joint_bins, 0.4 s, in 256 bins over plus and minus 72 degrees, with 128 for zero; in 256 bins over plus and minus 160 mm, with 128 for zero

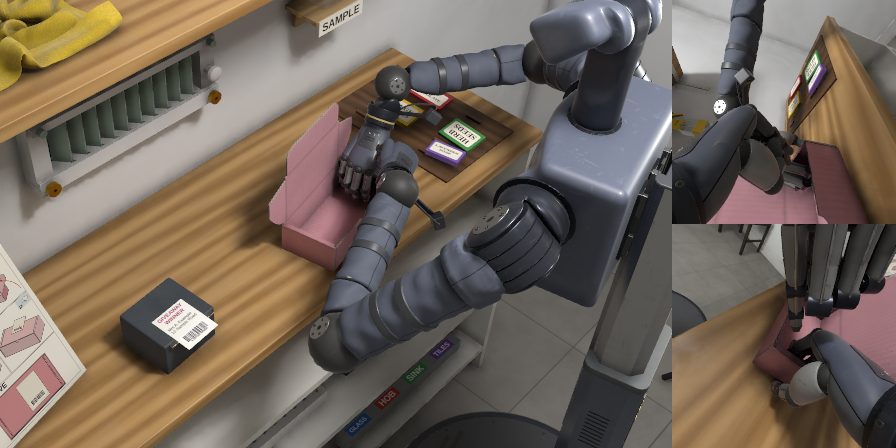R joints 48 46 -64 96 91 -63 -54, 472 -139 879, 0 0 -100, -1 100 0, 20, tips 15 29 125, 21 65 125, 4 65 126, -12 65 122, -27 67 109. L joints 40 23 -73 118 19 -45 -9, 429 -117 959, 57 -27 -77, 4 95 -30, 0, tips 21 -43 80, 17 -47 124, 6 -44 74, -10 -40 67, -22 -39 60. Torso joints 757. Base. Camera -165 1223 2268, 33 -63 -70, -87 -50 5

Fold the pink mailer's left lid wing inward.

128 128 128 128 128 128 128 78 128 127 128 128 129 128 128 129 128 128 129 128 128 129 128 134 138 144 141 155 97 154 0 128 128 128 128 129 128 128 128 128 128 128 128 128 128 128 128 128 128 128
